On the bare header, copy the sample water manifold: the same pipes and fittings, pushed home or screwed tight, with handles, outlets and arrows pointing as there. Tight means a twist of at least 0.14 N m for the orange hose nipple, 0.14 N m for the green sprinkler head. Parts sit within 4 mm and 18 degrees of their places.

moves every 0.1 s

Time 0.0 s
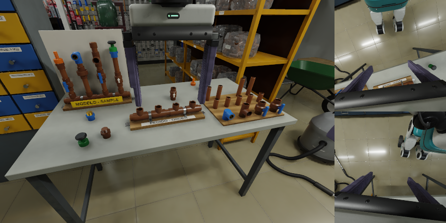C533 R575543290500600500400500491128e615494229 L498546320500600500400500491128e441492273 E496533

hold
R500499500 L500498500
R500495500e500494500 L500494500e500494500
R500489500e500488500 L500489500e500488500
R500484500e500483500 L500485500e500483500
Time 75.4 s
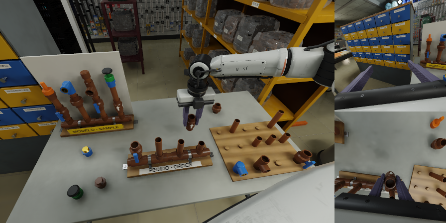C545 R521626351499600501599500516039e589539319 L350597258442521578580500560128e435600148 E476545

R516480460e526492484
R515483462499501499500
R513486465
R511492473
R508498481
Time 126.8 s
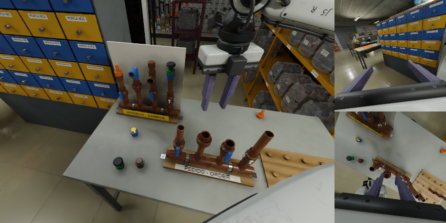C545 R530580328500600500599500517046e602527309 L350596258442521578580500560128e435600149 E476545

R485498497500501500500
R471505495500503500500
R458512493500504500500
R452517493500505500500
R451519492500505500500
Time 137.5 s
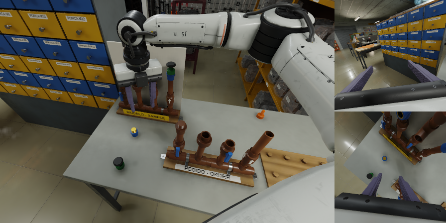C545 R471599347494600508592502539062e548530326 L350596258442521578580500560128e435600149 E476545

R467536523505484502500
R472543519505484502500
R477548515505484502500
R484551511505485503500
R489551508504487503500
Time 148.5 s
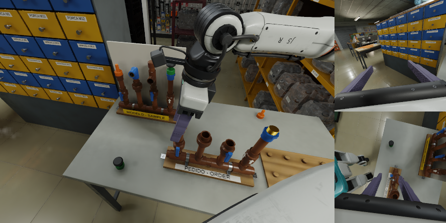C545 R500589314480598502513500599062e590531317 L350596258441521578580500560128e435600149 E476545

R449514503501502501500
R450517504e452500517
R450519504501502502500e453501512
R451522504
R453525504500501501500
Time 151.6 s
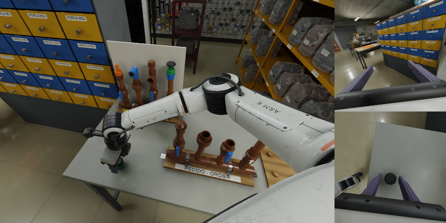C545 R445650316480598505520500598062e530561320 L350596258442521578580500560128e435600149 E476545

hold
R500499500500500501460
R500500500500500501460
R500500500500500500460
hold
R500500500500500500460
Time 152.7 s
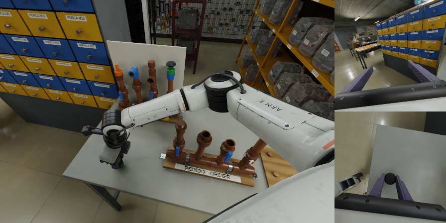C545 R445647316479598505520500598038e531559321 L350596258442521578580500560128e435600149 E476545

R501490500e501490502
R501494500e500493501
R500498500
hold
hold
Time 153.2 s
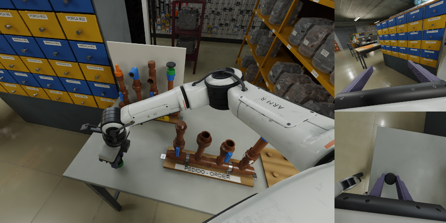C545 R445645316479598505520500598038e531558322 L350596258442521578580500560128e435600148 E476545

R500493500
R501483500
R505469500
R508458499
R515453499
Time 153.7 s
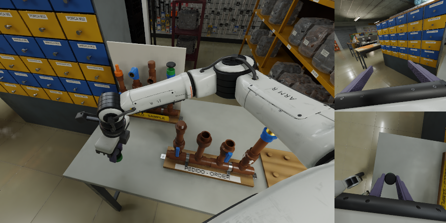C545 R448630316479598505520500598038e534551324 L350596258442521578580500560128e435600148 E476545

R521453499
R527456499
R532459498
R536462498
R540466498
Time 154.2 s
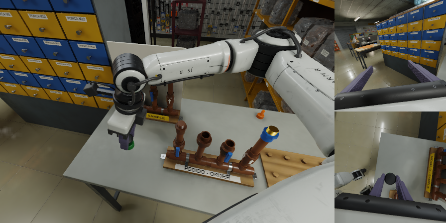C545 R465606315478597505520499598038e551538327 L350596258442521578580500560128e435600148 E476545

R543469498
R544472497e543484494
R546475497
R548477497
R549479497
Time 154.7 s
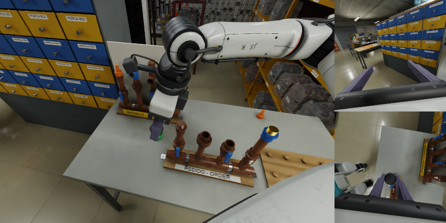C545 R488593314478597505520499598038e577531323 L350596258442521578580500560128e435600148 E476545

R549481498
R550483497
R550484497
R551485497499500499500
R551486497
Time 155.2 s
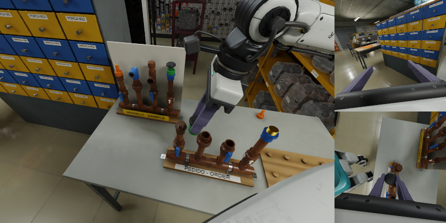C545 R518582313478598505520500598038e604533309 L350596258442521578580500560128e435600148 E476545

R551486498
R551485498
R551485497
R551486497
R551486498
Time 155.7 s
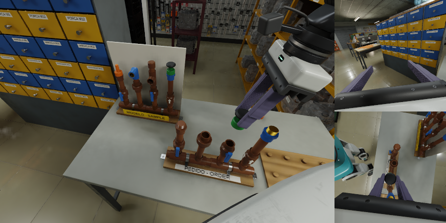C545 R546574312478598505520500598038e623539286 L350596258442521578580500560128e435600148 E476545

R552486498e515515464
R551489497e511517467
R548494497e508517471
R538503498e506510473
R526511499e505504474
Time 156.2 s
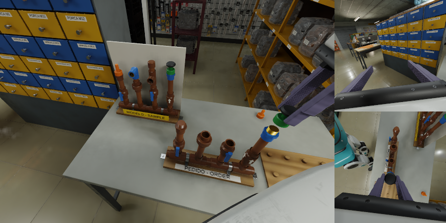C545 R571571311479598504520500598038e630547267 L350596258442521578580500560128e435600148 E476545

R513512500e503499482
R504510500e502499489
R501506500
hold
hold
hold
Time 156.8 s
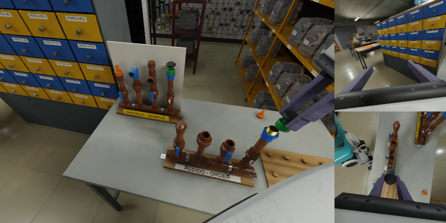C545 R573575311479598504520500598038e631547261 L350596258442521578580500560128e435600149 E476545

R494501502e500493502
R489504503e500490503
R491507502
R496510501
R499511499
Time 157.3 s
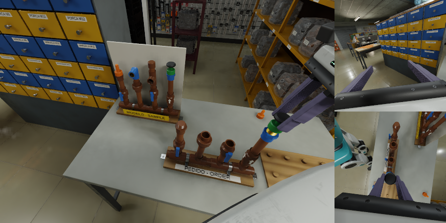C545 R569578312479598504520500598038e631545261 L350596258442521578580500560128e435600148 E476545

R500509499
R500505500
hold
hold
R500501500499499499510
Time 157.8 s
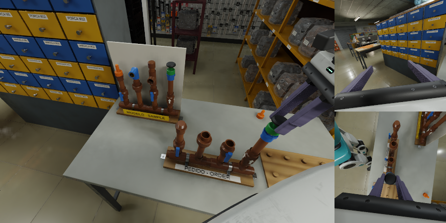C545 R569580312479598505520500598038e631545260 L350596258442521578580500560128e435600149 E476545

R500500500499499499523
hold
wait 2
R500500500
hold
hold
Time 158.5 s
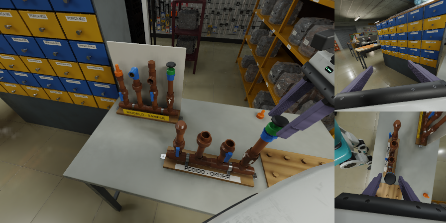C545 R569580312480598504519500598061e631545261 L350596258442521578580500560128e435600149 E476545

R500492500
R500484500500501500500
R502479503500502501500
R506479508500503501496
R514487520501507500500
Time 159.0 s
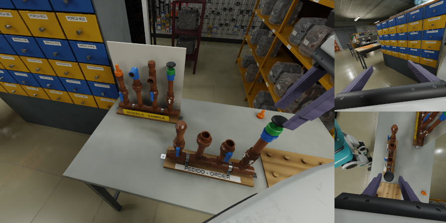C545 R571572314479598505522500597061e631544265 L350596258442521578580500560128e435600149 E476545

R522497531501510500500
R527506538501513501500
R530513542502516501500e499501501
R531516542503517500500e499502502
R530516541503518500500
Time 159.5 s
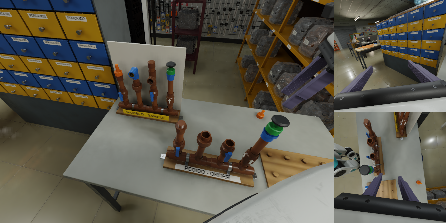C545 R585575334479597512547499588057e630543267 L350596258442521578580500560128e435600148 E476545

R529516539503518500500
R528516538503518500500
R527515537503518501500
R526516536503518501500
R526517535503518500500
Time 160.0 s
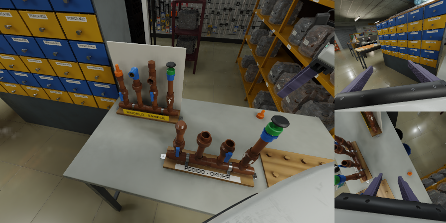C545 R600584355483596522574498567057e629542271 L350596258442521578580500560128e435600148 E476545

R526518535503519500500
R525520534503519501500
R524522532503518501500
R524525531503518500500
R523527531503518500500
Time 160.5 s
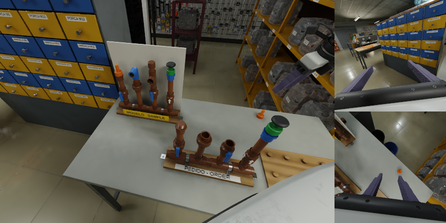C545 R613595374490595530593498538057e626541279 L350596258442521578580500560128e435600149 E476545

R522531529502518500500
R521535527503518501500
R519540525503518501500
R517544522503518500500
R514547518503518500500
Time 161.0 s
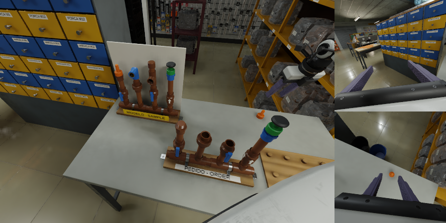C545 R623613387498594534600499508057e620543291 L350596258442521578580500560128e435600149 E476545

R511549513502516500500
R507545509502513500500
R504538505502510500500
R503526502502507500500e494505509
R501515500501504500500
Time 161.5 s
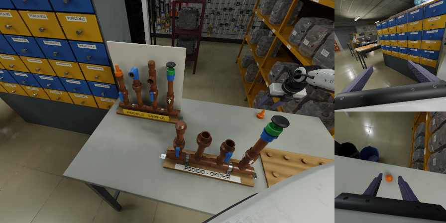C545 R628638392507593536598500481057e614549298 L350596258442521578580500560128e435600148 E476545

R500507501
R500504500
hold
hold
hold
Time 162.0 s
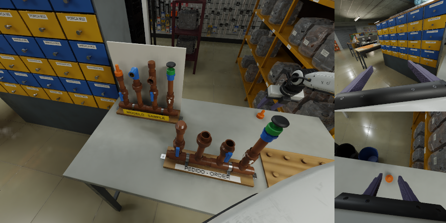C545 R628640393507593537598500480057e614549299 L350596258442521578580500560128e435600149 E476545

R500505500
R500510500
R499518500
R499523500
R500524500
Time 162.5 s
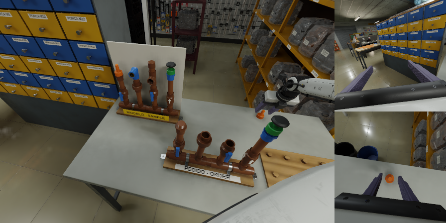C545 R628649393507593536598500480057e611552301 L350596258442521578580500560128e435600148 E476545

R500522500
R500516500
R500509500
R500504500
hold
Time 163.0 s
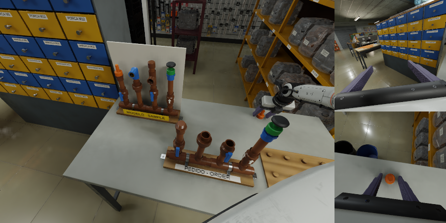C545 R628655393507593536598500480057e608557303 L350596258442521578580500560128e435600148 E476545

hold
R500500500500500500460
R500500500500500500460
R500500500500500500460
hold
R500500500500500500460
R500500500500500500465
R500499500
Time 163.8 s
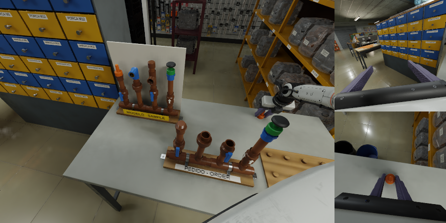C545 R628655393507593536598500480035e608557303 L350596258442521578580500560128e435600149 E476545

R500494500
R500488500
R500487500
R500490499
R500494499
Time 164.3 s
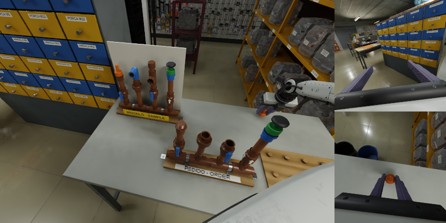C545 R628650393507593537598500480035e610554302 L350596258442521578580500560128e435600149 E476545

R500498500
hold
hold
R498493499
R493484496
R482476489
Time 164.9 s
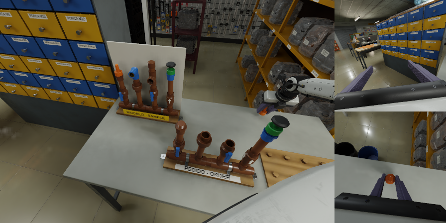C545 R627647392508593537598500480035e613551300 L350596258442521578580500560128e435600148 E476545

R470471483
R462472478500500501500
R458475476
R457478476
R456479475
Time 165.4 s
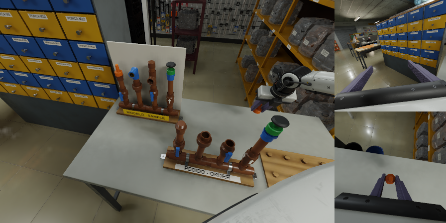C545 R608632381507592538598500480035e622544287 L350596258442521578580500560128e435600149 E476545

R455480475
R455480475
R456480475
R456480475
R456480475
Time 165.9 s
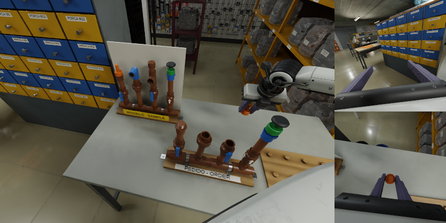C545 R582620366507592538598500480035e624542284 L350596258442521578580500560128e435600149 E476545

R455480475
R455480475
R455480475
R455480475
R455480475e482497528 Le500500499
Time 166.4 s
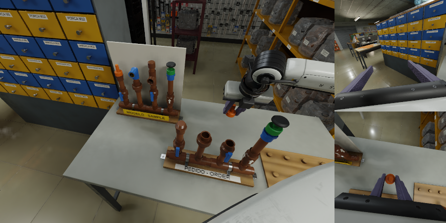C545 R557608351507592537598501480035e619543292 L350596258442521578580500560128e435600149 E476545

R455480475
R456479476
R456480475
R456480475
R456480475e456488534
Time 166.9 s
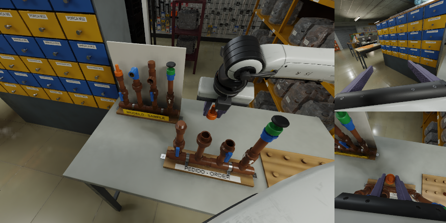C545 R533596337507593537598500480035e603540310 L350596258441521578580500560128e435600149 E476545

R456480476e452484531 Le500500500
R457481476e451480526
R459484477e452470518
R467489481e461470510
R476496487e473484506
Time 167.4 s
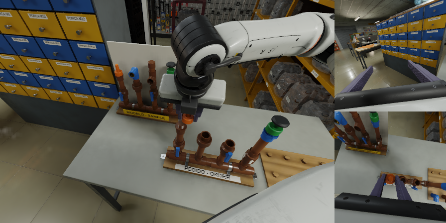C545 R512587325508592537598500480035e577527322 L350596258442521578580500560128e435600149 E476545

R487503493
R496507498
R499505500
R500502500
hold
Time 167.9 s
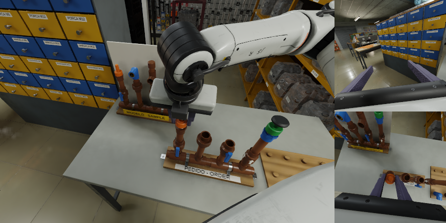C545 R507589322507593537598500480035e573526323 L350596258442521578580500560128e435600149 E476545

hold
hold
R501501506
R502504511
R502508509
R501510504
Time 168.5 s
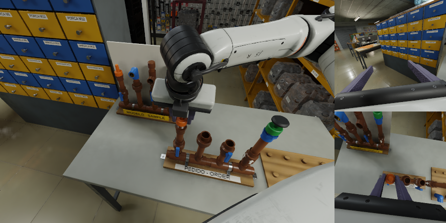C545 R508591325507593536598500480035e575528323 L350596258442521578580500560128e435600148 E476545

R500510501501500500500
R500510500
hold
hold
R500501500
R500501500500500500510
R500500500500500500509
R500500500500500500522
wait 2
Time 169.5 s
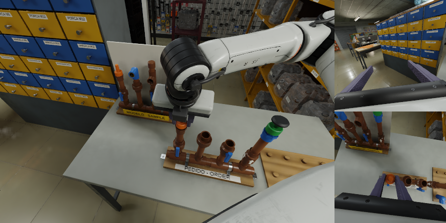C545 R508594325507593537598500480035e574530323 L350596258442521578580500560128e435600149 E476545

hold
hold
hold
hold
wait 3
R500494500
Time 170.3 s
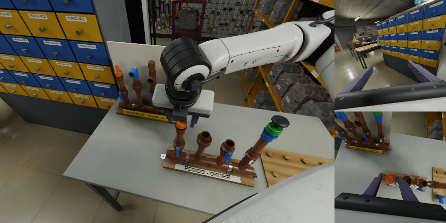C545 R508594325507593537598501480057e574530323 L350596258442521578580500560128e435600149 E476545

R500486500
R500475500
R500467500e501476494
R500467500e501471492
R500472499e501478493
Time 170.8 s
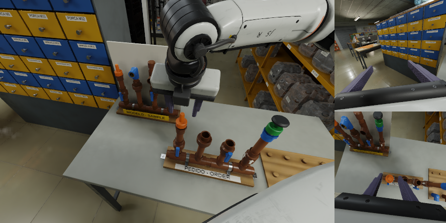C545 R508580326507592537598501480057e575520321 L350596258442521578580500560128e435600149 E476545

R500480500e500486495
R500488500e500490496
R500494500e500494498
Re500497499
hold
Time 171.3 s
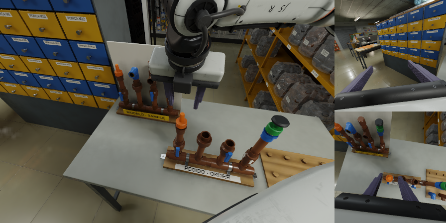C545 R508574325507593537598501480057e576515319 L350596258442521578580500560128e435600149 E476545

hold
B500500499
B497500491
B493500476
R502500499 L501499500 B488500460
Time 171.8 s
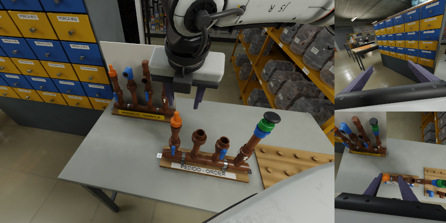C545 R508574325507593537598500480057e574515321 L350596258442521578580500560128e436600148 E476545

L501499501 B485501447
B482501438
R500500500 B481501434
R501500500 L501500500 B481501436
B483501442
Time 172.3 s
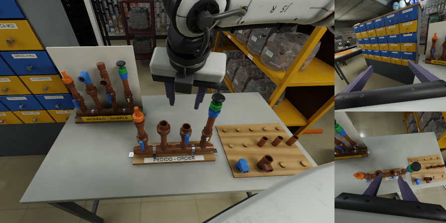C545 R508574325507593537598501480057e573515322 L350596259441521578580500560128e436601149 E476545

B486501451
B491501465
R498500500 L499501499 B495500481
hold
L499500499
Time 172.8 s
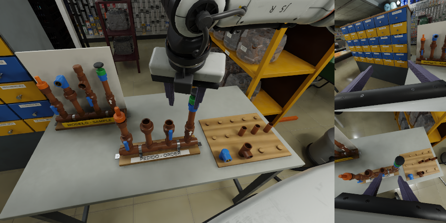C545 R508574325507592537598501480057e576515319 L350596258442521578580500560128e435601149 E476545

hold
hold
R500500500
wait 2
R496497500499493497500 L507500502500501500460
R491495501497483494500 L517500504501503500460
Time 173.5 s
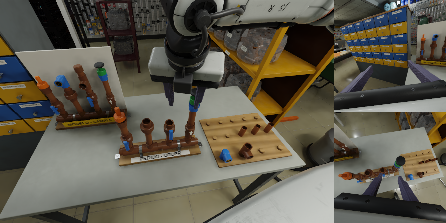C545 R508574325507593537598500482057e575515319 L350596258442521578580500560128e435600148 E476545

R484496502495470489500 L530501508501506500460
R478498502493459486500 L541501513502508500460
R475500503492452485500 L547501518502510500461e510492490
R476501503492449485500 L549502521502512500500e502489489
R478502502493449485500 L549502524503514500500e494490490
